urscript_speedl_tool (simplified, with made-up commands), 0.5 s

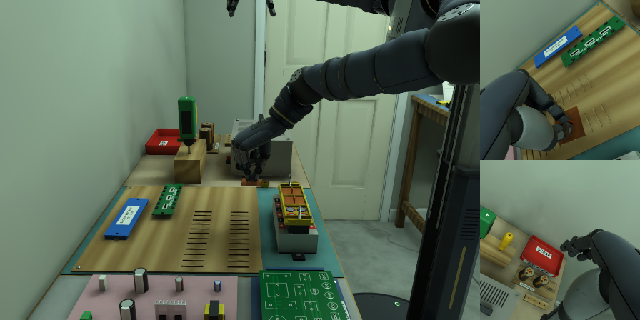R 34 -6 1182, 0 100 0, -100 0 6, 96, tips 15 -12 123, 21 106 124, 4 106 125, -13 107 122, -28 104 102. L 25 322 762, -1 100 0, 100 1 2, 0, tips 15 -39 124, 17 -51 126, 6 -44 66, -10 -40 58, -21 -40 53. Base. Camera 430, 0 35 94, 100 -1 0

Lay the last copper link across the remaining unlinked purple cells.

right: speedl(in_tool([0.000, 0.000, 0.000, 0.00, 0.00, 0.00]), a=5)
right: rq_move(0)
right: set_thumb([0.000, 0.000, 0.000])
right: set_index([0.000, 0.000, 0.000])
right: set_middle([0.000, 0.000, 0.000])
right: set_ring([0.000, 0.000, 0.000])
right: set_little([0.000, 0.000, 0.000])
left: speedl(in_tool([-0.136, 0.147, 0.018, 0.00, 0.00, -0.08]), a=5)
left: rq_move(255)
left: set_thumb([0.000, 0.000, 0.000])
left: set_index([0.000, 0.000, 0.000])
left: set_middle([0.000, -0.002, -0.003])
left: set_ring([0.000, 0.000, 0.000])
left: set_little([0.000, 0.000, 0.000])
set_base([0.000, 0.000, 0.000])
